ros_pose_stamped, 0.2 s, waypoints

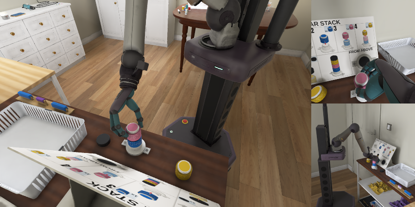R 511 27 103, 2 63 -78, 100 -4 0, 44, tips 14 17 124, 21 75 125, 4 76 126, -12 70 121, -28 72 109. Base. Camera 671 338 525, -48 -57 -67, -76 65 -1
pose: {position: {x: 0.5105, y: 0.0271, z: 0.1026}, orientation: {x: -0.679, y: -0.654, z: -0.239, w: 0.231}}
gripper: {position: 0.0437}
thumb: {thumb_x: 0.0135, thumb_y: 0.0165, thumb_z: 0.1241}
index: {index_x: 0.0213, index_y: 0.0751, index_z: 0.1253}
middle: {middle_x: 0.0040, middle_y: 0.0755, middle_z: 0.1257}
ring: {ring_x: -0.0121, ring_y: 0.0698, ring_z: 0.1214}
little: {little_x: -0.0278, little_y: 0.0717, little_z: 0.1093}
base: {forward: 0.0000, left: 0.0000, turn_left: 0.000}

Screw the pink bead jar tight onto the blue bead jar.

pose: {position: {x: 0.5088, y: 0.0286, z: 0.1013}, orientation: {x: -0.757, y: -0.563, z: -0.264, w: 0.201}}
gripper: {position: 0.0289}
thumb: {thumb_x: 0.0161, thumb_y: 0.0346, thumb_z: 0.1211}
index: {index_x: 0.0203, index_y: 0.0661, index_z: 0.1232}
middle: {middle_x: 0.0038, middle_y: 0.0689, middle_z: 0.1235}
little: {little_x: -0.0277, little_y: 0.0716, little_z: 0.1093}
base: {forward: -0.0001, left: 0.0001, turn_left: 0.000}
